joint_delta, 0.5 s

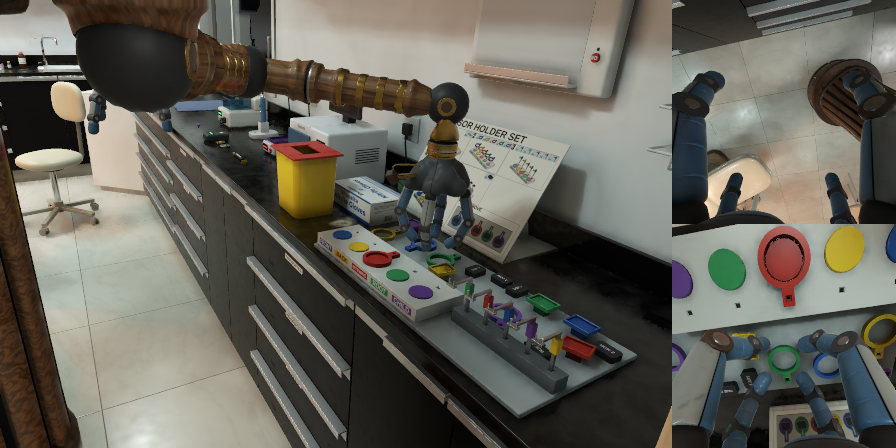R joints -27 83 97 105 98 85 99, 620 -467 79, -1 0 -100, 100 5 -1, 58, tips 0 -39 178, 39 0 179, 0 39 179, -39 0 179. L joints 67 106 -85 131 -75 83 -26, 508 266 263, 0 0 -100, 0 -100 0, 195, tips 0 110 179, 110 0 179, 0 -110 179, -110 0 179. Torso joints 363. Base. Camera -336 -696 506, 83 40 -39, 45 -89 4

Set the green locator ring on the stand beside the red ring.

R534500495447497492534501t500500501i500500500m500500500r500500500 B500500500
